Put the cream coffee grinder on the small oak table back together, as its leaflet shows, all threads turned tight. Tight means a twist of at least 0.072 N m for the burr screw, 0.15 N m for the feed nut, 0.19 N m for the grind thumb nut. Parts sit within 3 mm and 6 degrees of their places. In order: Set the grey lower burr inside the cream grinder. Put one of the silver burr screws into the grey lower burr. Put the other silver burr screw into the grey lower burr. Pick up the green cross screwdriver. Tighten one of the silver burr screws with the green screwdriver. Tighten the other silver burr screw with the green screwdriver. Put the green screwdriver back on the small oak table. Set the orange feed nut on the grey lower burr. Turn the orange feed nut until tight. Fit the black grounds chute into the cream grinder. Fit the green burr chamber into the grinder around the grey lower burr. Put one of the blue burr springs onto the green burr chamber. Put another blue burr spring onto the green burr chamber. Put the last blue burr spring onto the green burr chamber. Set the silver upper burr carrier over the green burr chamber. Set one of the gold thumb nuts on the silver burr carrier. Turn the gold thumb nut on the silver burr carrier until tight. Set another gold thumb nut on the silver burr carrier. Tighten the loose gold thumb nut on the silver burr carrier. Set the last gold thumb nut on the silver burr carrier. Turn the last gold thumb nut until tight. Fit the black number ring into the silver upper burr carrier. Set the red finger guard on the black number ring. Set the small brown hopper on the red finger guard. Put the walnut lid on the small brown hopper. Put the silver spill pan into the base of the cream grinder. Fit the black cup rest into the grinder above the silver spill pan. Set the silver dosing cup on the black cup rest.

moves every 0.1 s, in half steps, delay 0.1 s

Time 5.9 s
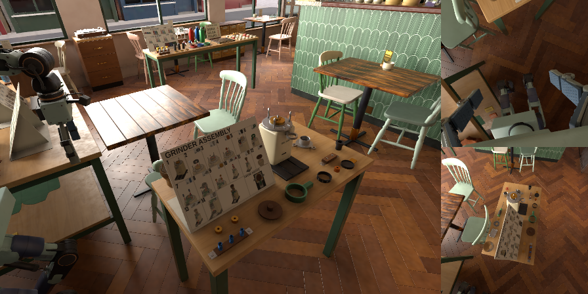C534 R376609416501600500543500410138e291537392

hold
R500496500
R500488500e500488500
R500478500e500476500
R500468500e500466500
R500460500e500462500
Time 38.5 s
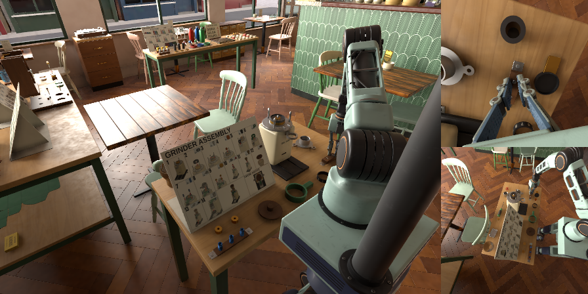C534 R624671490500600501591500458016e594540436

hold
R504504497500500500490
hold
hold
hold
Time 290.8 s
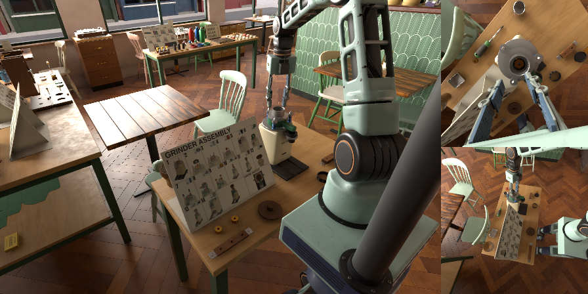C534 R549603484499600501600500509049e568501405

R444520411500506500500
R446534414500506500500
R447544417498506499500
R450550421497506501500
R450554421499506502500
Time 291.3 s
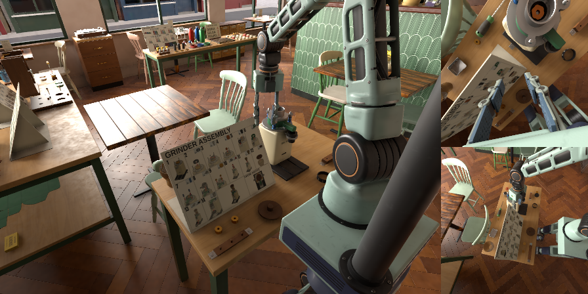C534 R534612460500600501600500503049e563494392

R450552423500506500500
R451554422500506500500e484500496
R451554422499506502500
R452556420497506501500
R451554422500504500500
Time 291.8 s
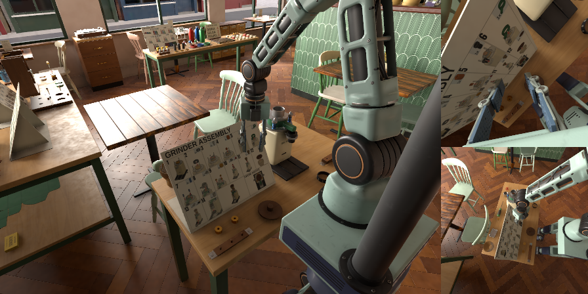C534 R520627438500600501600500497049e558494389

R450554423500506500500
R450554421499506502500
R451554422499506502500
R451554422499506502500
R450554421499506502500
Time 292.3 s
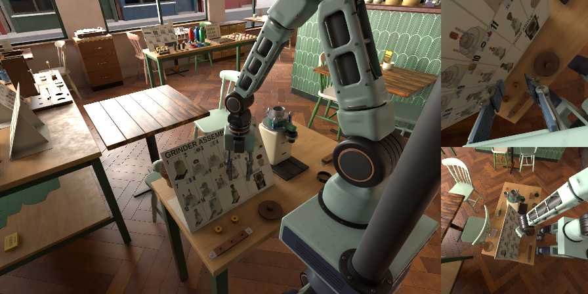C534 R507642416500600501600500491049e546497389

R450554421500506500500
R450554423500504500500
R450554423499504502500
R455552428499506502500
R470548450
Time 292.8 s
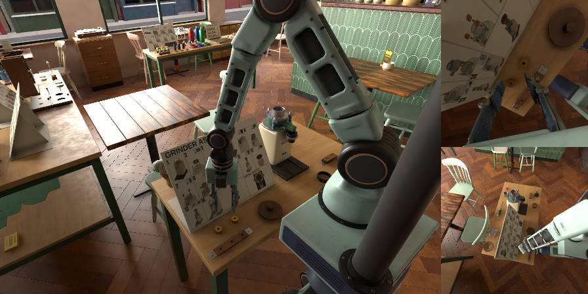C534 R493657394500600500599500486049e526505385

R486542475
R495524493
hold
hold
hold
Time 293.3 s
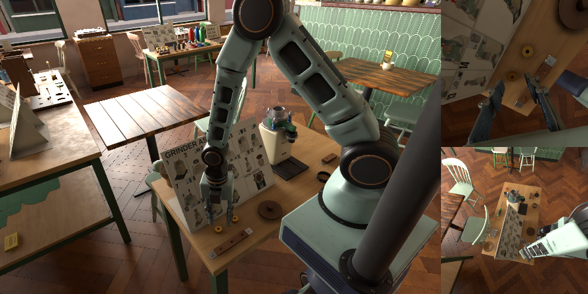C534 R490665389500600500599500485049e516511382

R496514500500502500500
R491530500
R491538500
R494534499
R498526499
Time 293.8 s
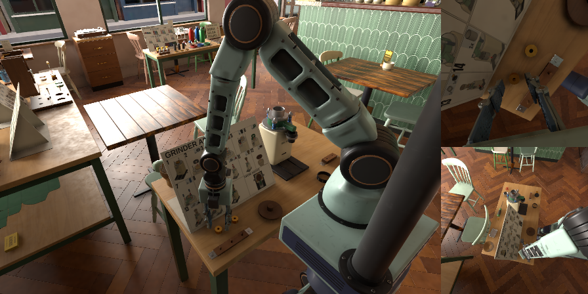C534 R488671389500600500599500484049e511515382

R500518500
R500510500
hold
R500500500
R500500500500500500466
hold
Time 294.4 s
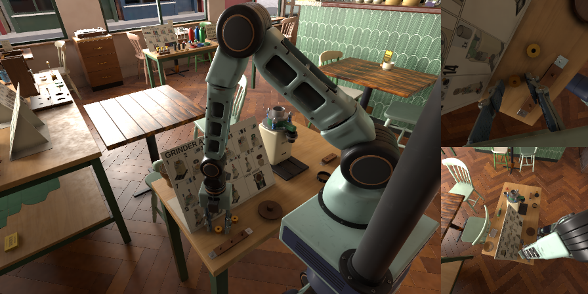C534 R488674389500600500599500484049e508519383

hold
hold
hold
hold
hold
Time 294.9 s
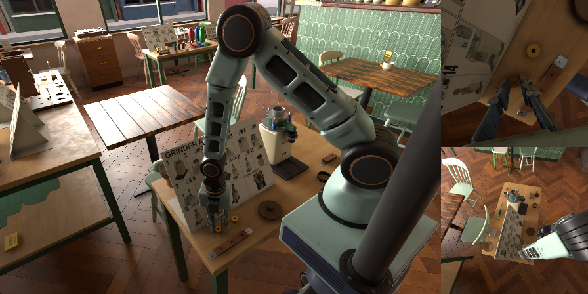C534 R488674389500600500599500484023e508519383

hold
R502480501
R505460507
R520448527500498500500
R532442547500496500500
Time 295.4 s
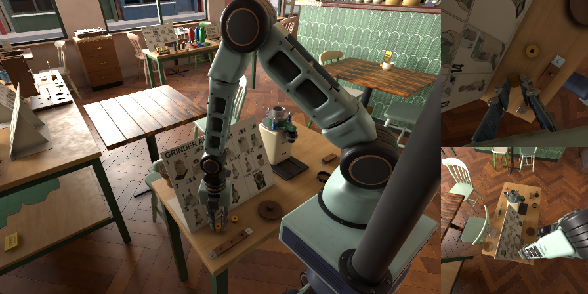C534 R489670389500600500599500484023e511515383

R542438561498494499500
R545440568498494499500e587458538
R547440569500494500500e589462530
R547438569500494500500
R547436569501494498500
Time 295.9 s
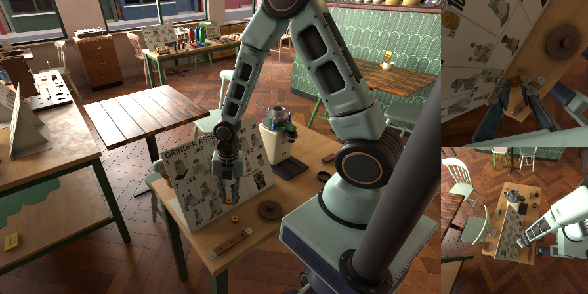C534 R500654406499600500599501489023e533503391

R544438569501494498500
R544442569498494499500
R547442569498494499500
R548442571500494500500
R548446571501494498500
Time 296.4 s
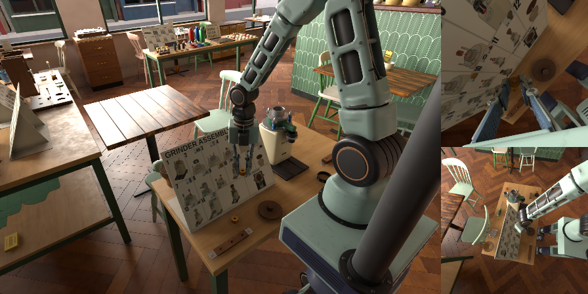C534 R513636425499600500600501495023e552496390

R550450577501494498500
R551452578501494498500
R553454579500494500500
R553456579500494500500
R553460579501494498500
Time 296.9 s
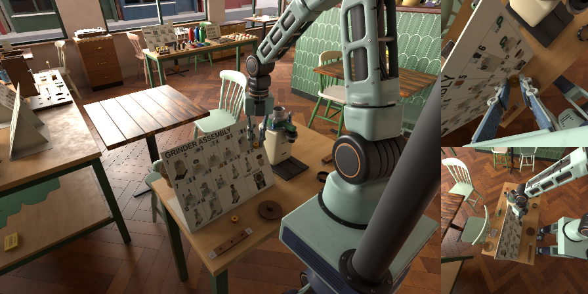C534 R526622446499600500600501501023e562494390

R552462580501494498500
R552462580500494500500
R554462581502494501500
R554464577503494499500
R548470571501496498500
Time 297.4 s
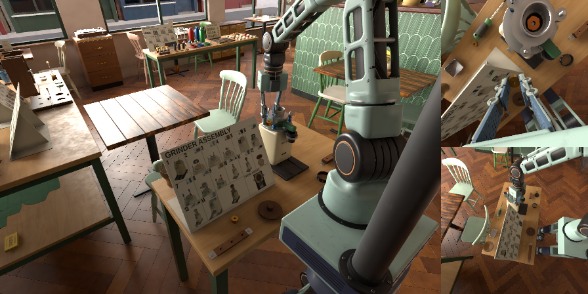C534 R541611468499600500600501507023e567497397

R532496549500498500500e516518534
R517520527502498501500
R506518510
hold
hold
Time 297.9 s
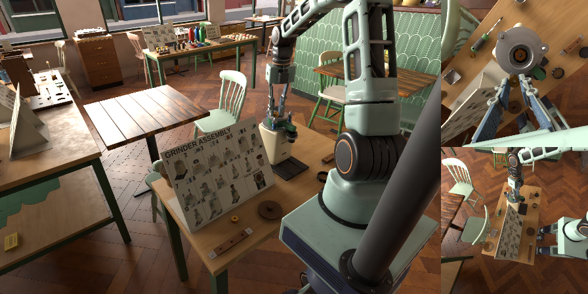C534 R549610480499600500600501510023e570501404

hold
R500500500
R500504500498500499500
R500506500499500497500
R497508501
R498510499
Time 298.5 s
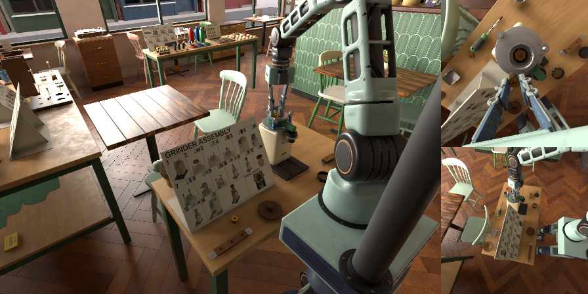C534 R549611480500600500600500510023e569501405

R500510500
R500508500
R500508500
R500508500
R500508500
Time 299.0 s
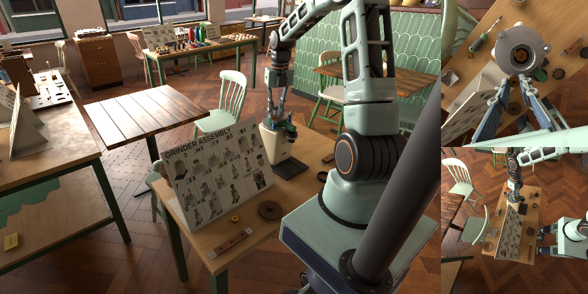C534 R549613480501600500600499510023e569502406

R500508500
hold
R500500500
hold
hold
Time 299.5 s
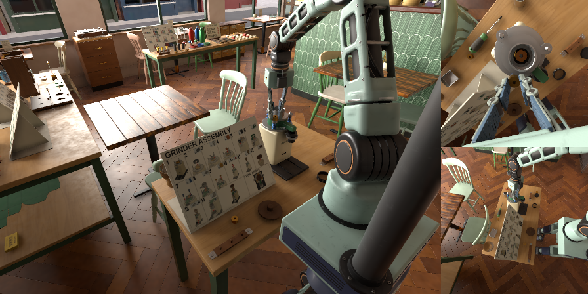C534 R549614480500600500600499510023e569502406

hold
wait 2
R500500500500532500500
R500500500500566500500
R500500500500586500500
R502500501500592500500
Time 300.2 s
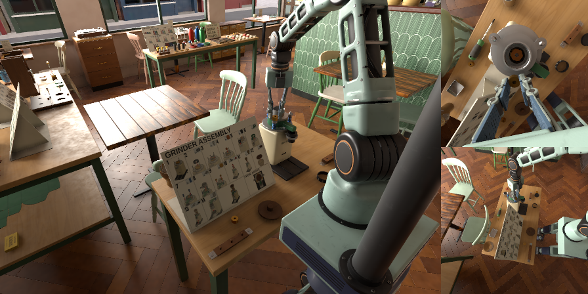C534 R549614480500600500599500485023e567502406

R502500501500594500500
R502500501500594500500
R503500499500588500500
R503500499500570500510
R503500499500504500500
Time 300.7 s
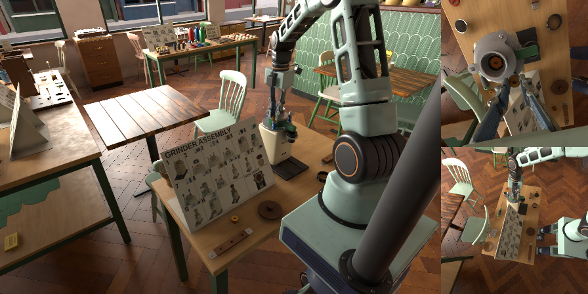C534 R548614480499600500552500414023e562501405

R500502500500436500500
R500502500500402500500
R498500499500388500500
R498498499500384500500e529500504
R500500500500386500500
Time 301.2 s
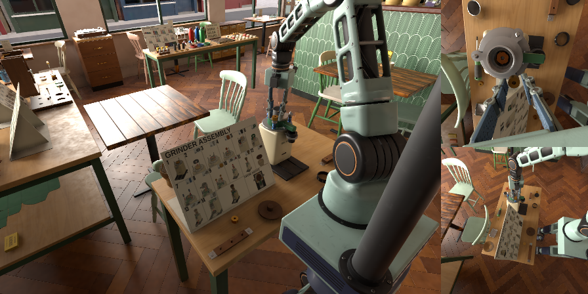C534 R549614480500600499588500452033e565502405

R502500501500392500500
R500500500500416500480
R498500499500486500500
R500502500500560500500
R499500502500598500500
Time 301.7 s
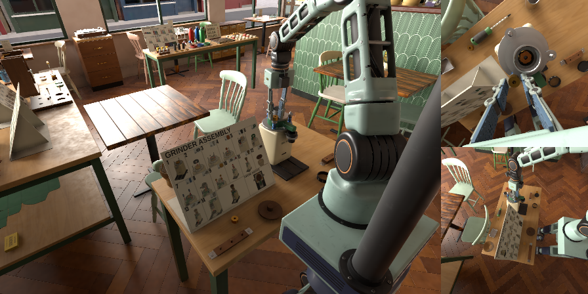C534 R549614480501600500597500524027e570502406

R501500503500612500500
R502500501500616500500
R502500501500616500500
R502500501500606500500
R502500501501586498510
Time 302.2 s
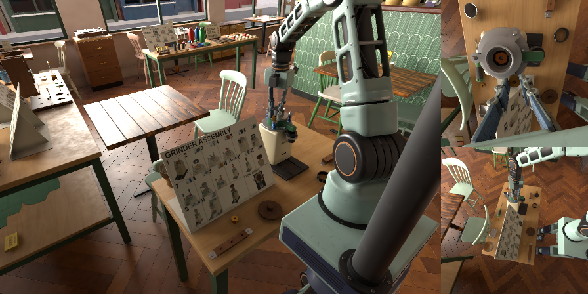C534 R548614480499600499571500429024e563502405

R503500499501514498508e503500499
R503500499500440500500
R502500501500402500500
R500500500500388500500
R498500499500386500500
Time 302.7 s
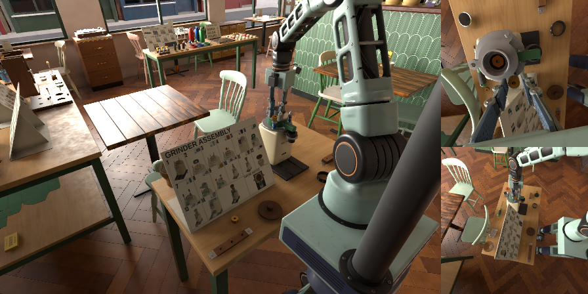C534 R549614480499600500575500434033e564502405

R500500500500386500500
R500500500500394500500
R500500500500414500481
R500500500500484500500
R498502499500558500500
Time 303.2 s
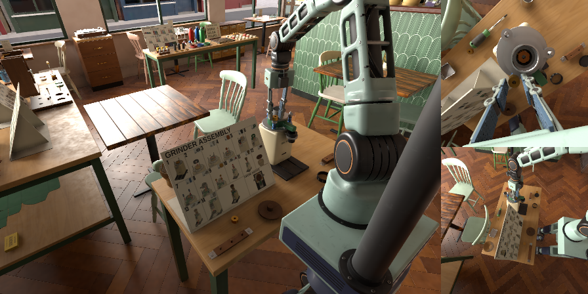C534 R549614480500600500596500528031e570502406

R500500500500598500500
R500500500500612500500e483500498
R502500501500616500500
R502500501500616500500
R502500501500606500500
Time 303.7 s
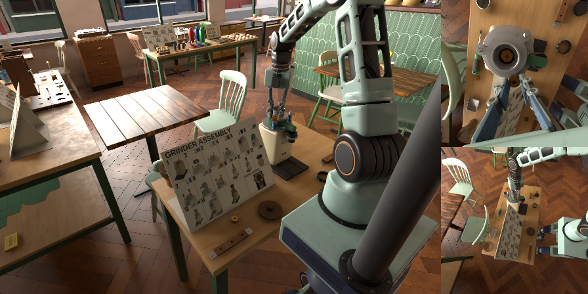C534 R548614480499600499584500446025e565502405

R502500501500584500510
R503500499500516500508
R503500499500442500500
R500500500501402498500
R497502501501388498500
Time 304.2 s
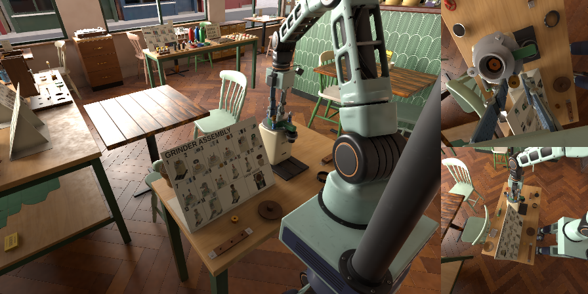C534 R549614480499600499560500420033e563502405

R498500499500386500500
R500500500500386500500
R500500500500394500500e528500506
R500500500500416500480
R500500500500486500500
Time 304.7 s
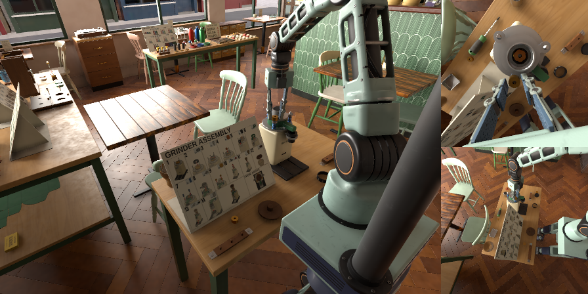C534 R549614480500600500599500514033e569502406

R498500499500558500500
R500500500500598500500
R502500501499612502500
R502500501499616502500
R502500501500616500500
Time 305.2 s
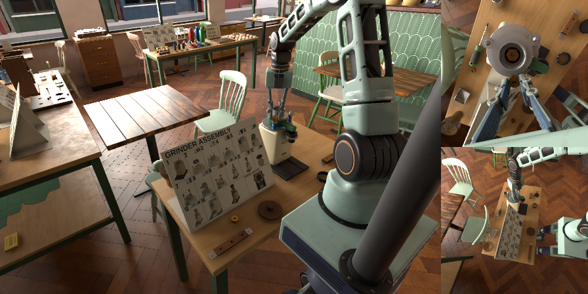C534 R548614480500600500594500466023e566501406

R502500501500608500500
R502500501500586500510
R503500499501514498500
R501500498500440500500
R500500500500402500500
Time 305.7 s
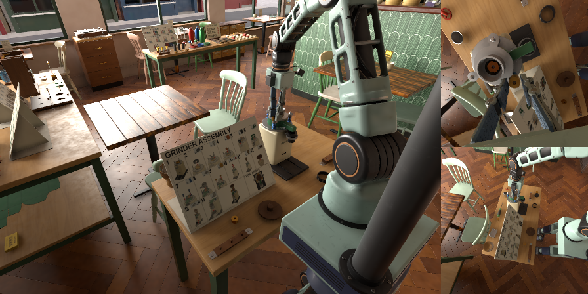C534 R549614480499600500547500412033e562501405

R500500500500388500500e528502506
R498500499500384500500
R500500500500384500500
R500502500500394500500
R500500500500414500480
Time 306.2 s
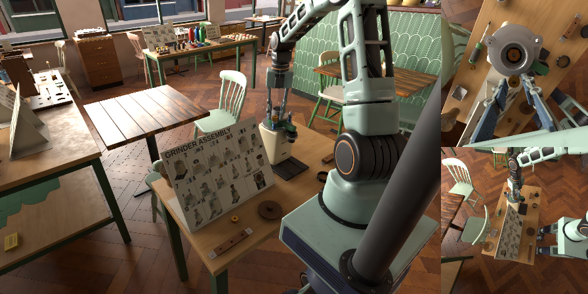C534 R549614480500600500600500494033e568502406

R500500500500484500500
R500500500500556500500
R497500501500594500500
R501500503500608500500
R502500501500614500500
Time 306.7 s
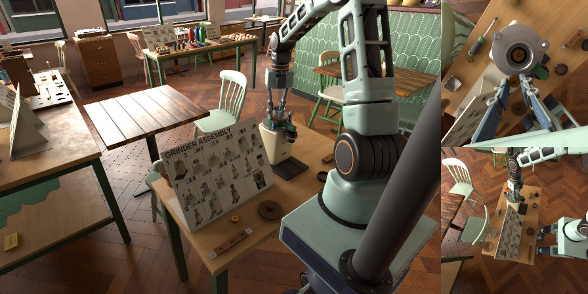C534 R549614480500600500599500490025e567502406

R502500501500610500500e484500496
R502500501500602500500
R502500501500588500500
R502500501501552498500
R503500499501520498500
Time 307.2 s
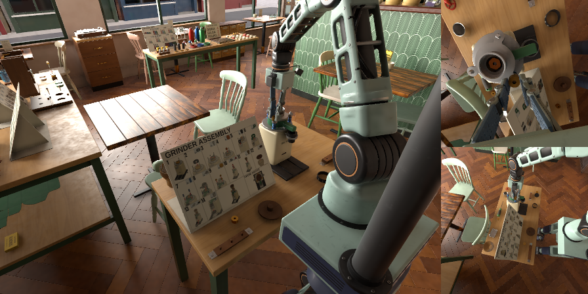C534 R548614480498600500546500411024e562502405

hold
hold
R504500500500460500510
R503500499500420500508
R503500499500398500500
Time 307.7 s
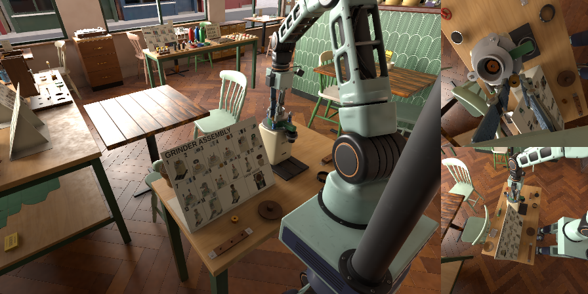C534 R548614480499600500548500412025e562502405

R498500499500390500500
R497500501500390500500
R500500500501390498500
R500500500501398498500e525500504
R498500499500418500481
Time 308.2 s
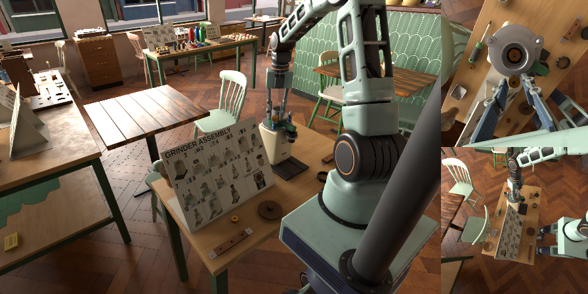C534 R549614480500600500600500495033e567502406

R500500500499486502500
R500500500500558500500
R500500500500598500500
R500500500500614500500
R502500501500616500500
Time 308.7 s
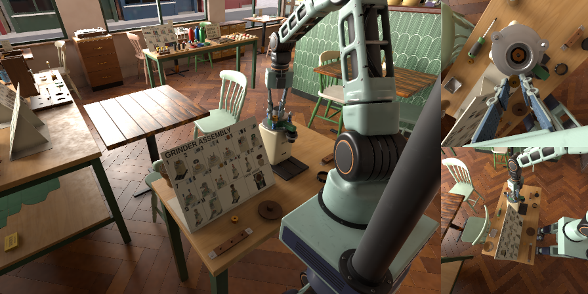C534 R549614480500600500599500488025e568502406

R502500501500614500500
R502500501500606500500
R502500501500584500510
R503500499500516500508
R501500498500442500500
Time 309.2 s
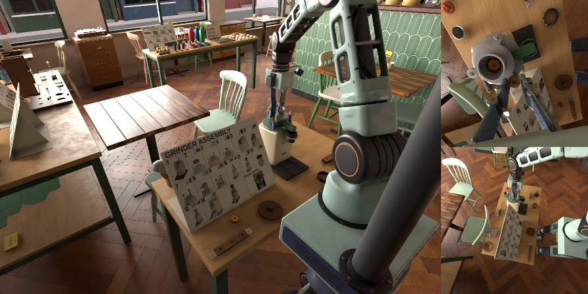C534 R549615480499600500543500410027e561502405

R500500500500402500500
R497500501500388500500e528502506
R500500500500384500500
R500500500500386500500
R500500500500394500500
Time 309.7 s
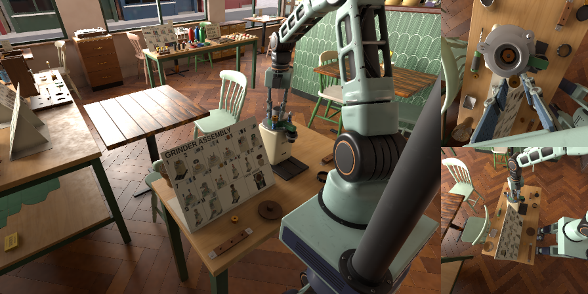C534 R549614480500600499596500473033e567502406

R500500500500414500480
R500500500500484500500
R500500500500560500500
R500500500500600500500
R500500500500612500500
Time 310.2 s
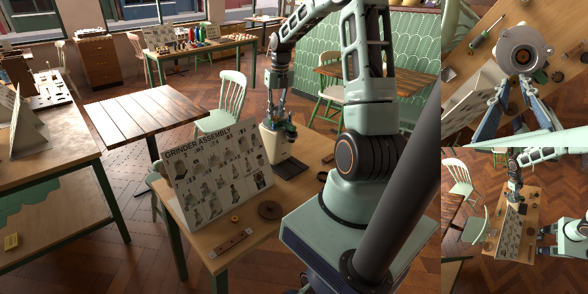C534 R549615480500600500600500508023e568502406

R502500501500616500500
R502500501500614500500
R502500501500606500500e486500497
R502500501500584500510
R503500499500514500500
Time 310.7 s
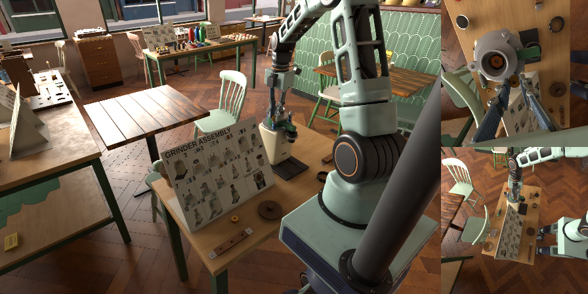C534 R548615480499600500555500417023e563502405

R503500499501442498500
R500500500500402500500
R498500499500388500500
R500500500500384500500
R500500500500386500500
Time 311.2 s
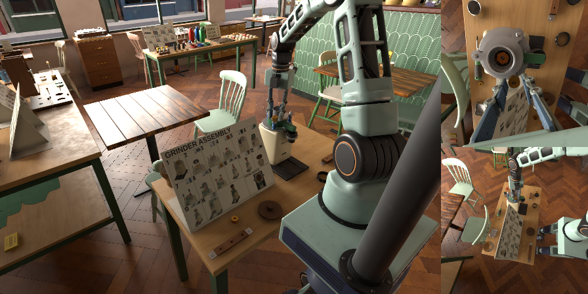C534 R549615480500600500588500452033e565502405

R498500499500394500500
R498500499500416500480
R500500500500486500500
R500502500500560500500
R500500500500598500500e485500499
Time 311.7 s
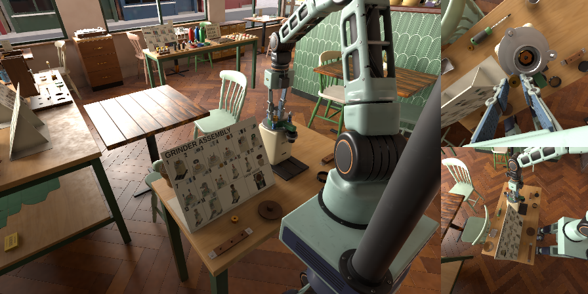C534 R549615480500600500597500524025e569502406

R502500501500610500500
R502500501500616500500
R502500501500616500500
R502500501500608500500
R502500501500586500510
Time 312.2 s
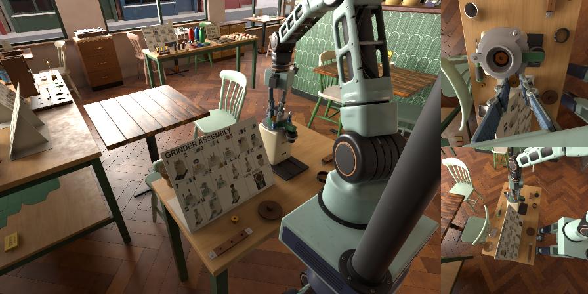C534 R548615480499600500571500430024e564502405

R503500499500514500509
R503500499501442498500
R500500500501402498500
R497500501500388500500
R500502500500386500500e529502509
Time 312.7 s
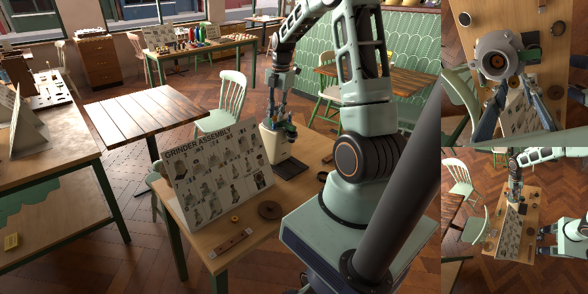C534 R549615480499600500575500434033e564502405

R500502500500386500500
R500500500500392500500
R498498499500416500480
R500500500500486500500
R500500500500556500500
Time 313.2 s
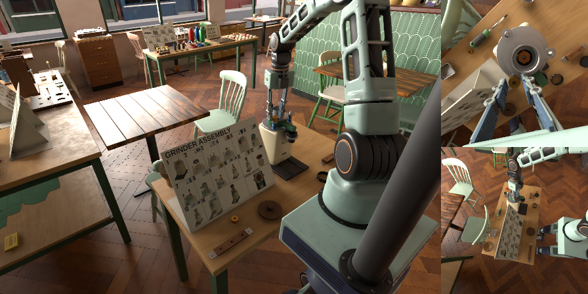C534 R549615480500600500596500527032e570502406

R500500500500594500500
R500500500500608500500
R500500500500612500500
R502500501500612500500
R502500501500602500500
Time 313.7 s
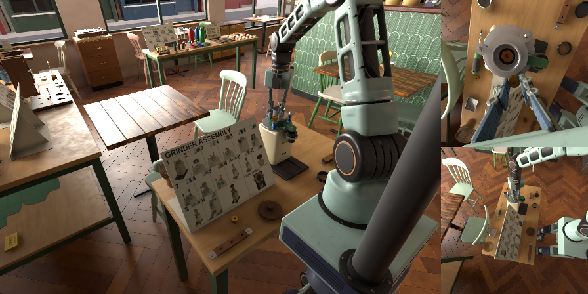C534 R548615480499600500586500449025e565502405

R502500501500588500500
R503500499500552500500e498500499
R503500499500518500500
hold
hold
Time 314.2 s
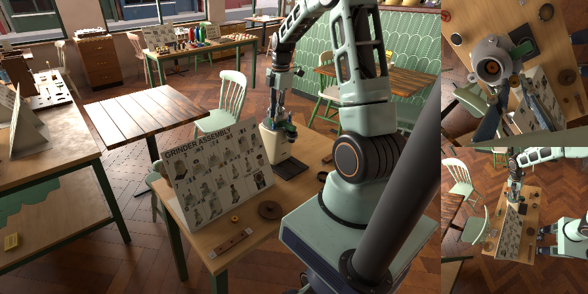C534 R548615480499600500539501408025e562502405

R503500499500460500510
R503500499500420500508
R500500500500400500500
R497500501500392500500
R498500499501388498500
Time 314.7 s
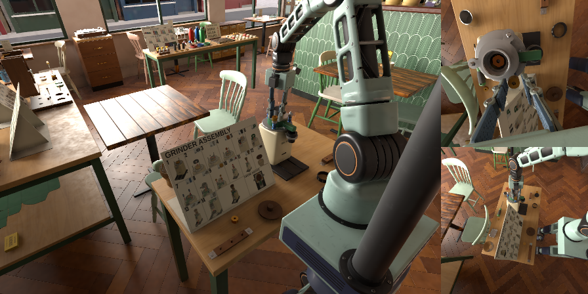C534 R549615480499600500577501437033e565502405

R500500500501390498500
R500500500500396500500
R500500500500418500480
R500500500500488500500
R500500500500560500500
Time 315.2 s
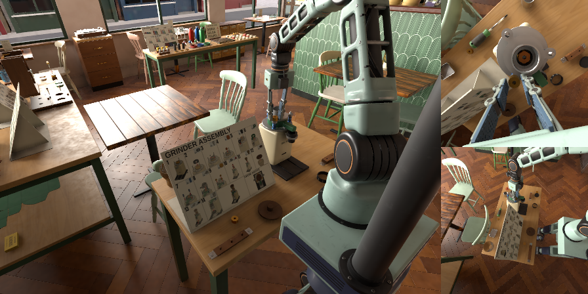C534 R549615480500600500596499528027e569502406

R500500500500598500500
R500500500500612500500e483500498
R500500500499616502500
R502500501499614502500
R502500501500606500500
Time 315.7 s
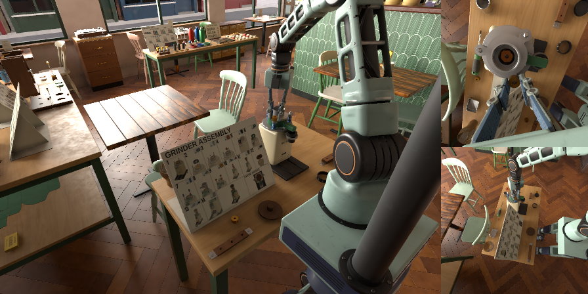C534 R549615480499600500584500446024e565502406

R503500499501584498510
R503500499500514500508
R500500500500442500500
R500500500501402498500
R498500499500388500500
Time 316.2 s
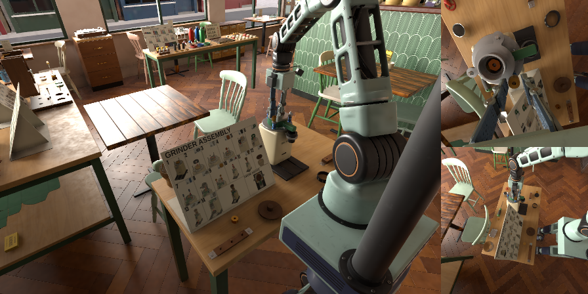C534 R549615480499600500560500420033e563502405

R498500499500384500500
R500500500500386500500
R500500500500394500500
R500500500500416500481e523502503
R500500500500486500500
